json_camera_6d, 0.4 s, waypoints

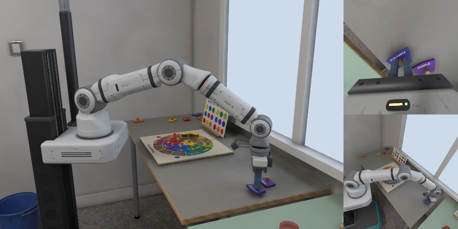R 314 257 1100, 1 97 26, 20 -26 95, 13. Base. Camera 575, -2 -96 -26
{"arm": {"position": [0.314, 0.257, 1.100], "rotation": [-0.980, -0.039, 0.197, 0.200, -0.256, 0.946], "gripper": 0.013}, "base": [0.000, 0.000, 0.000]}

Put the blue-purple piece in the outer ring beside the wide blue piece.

{"arm": {"position": [0.263, 0.204, 1.146], "rotation": [-0.981, -0.035, 0.192, 0.195, -0.259, 0.946], "gripper": 0.000}, "base": [0.000, 0.000, 0.000]}
